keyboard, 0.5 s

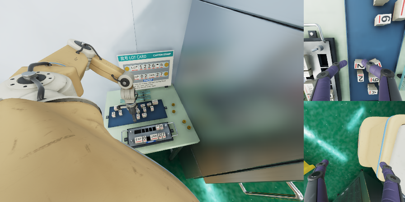R 211 927 -297, 0 100 0, -73 0 68, 126, tips 0 -74 146, 0 74 147. L -120 614 368, 0 100 2, -21 -2 98, 35, tips 0 26 146, 0 -26 146. Base. Head 43 50. Camera 1524, 0 77 64, 100 0 0

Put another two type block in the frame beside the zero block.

L> a96 f2 w44 k1 q1
